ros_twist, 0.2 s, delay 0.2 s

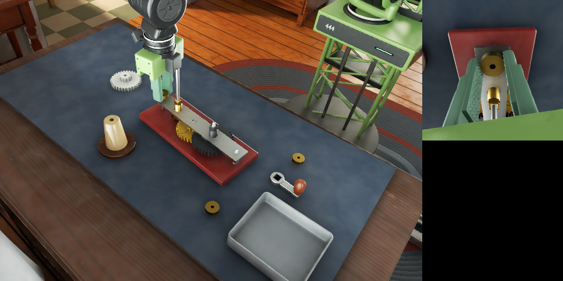R 906 -109 69, 0 0 -100, -97 -23 0, 27. Camera 1302 413 606, -51 -46 -73, -71 71 5

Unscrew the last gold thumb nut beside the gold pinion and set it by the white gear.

twist: {linear: {x: 0.000, y: 0.000, z: 0.000}, angular: {x: 0.00, y: 0.00, z: 1.40}}
gripper: {position: 0.022}
